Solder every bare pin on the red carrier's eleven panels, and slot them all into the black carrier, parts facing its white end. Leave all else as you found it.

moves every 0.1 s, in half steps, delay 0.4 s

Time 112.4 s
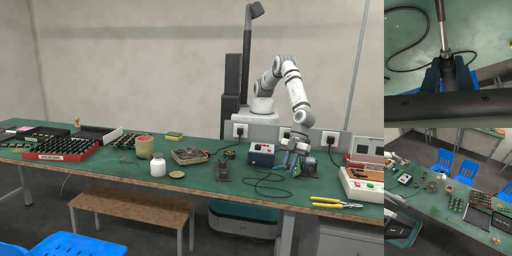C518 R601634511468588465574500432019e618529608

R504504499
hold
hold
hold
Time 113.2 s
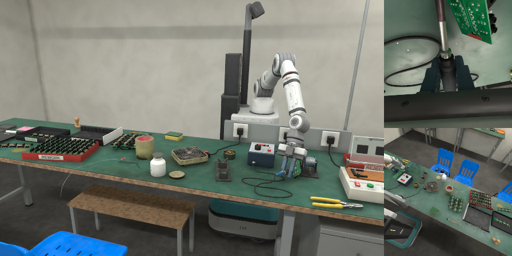C518 R603642516472589463580500440019e619529608

R500500500
hold
hold
R500500500498500499500
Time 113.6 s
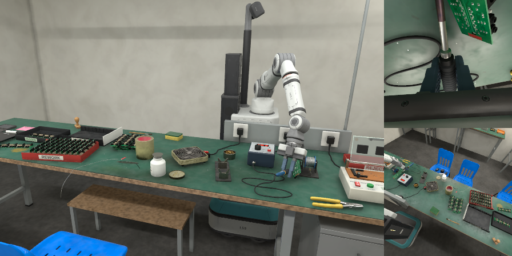C518 R603642516472589463580500440019e619529608

hold
hold
hold
hold
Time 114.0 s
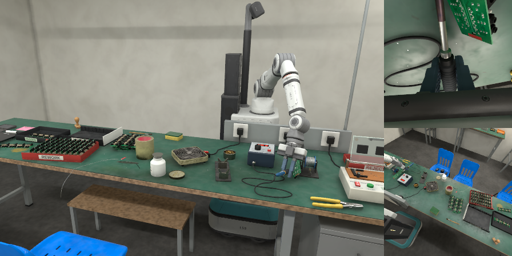C518 R603642516472589463580500440019e619529608

hold
hold
hold
hold
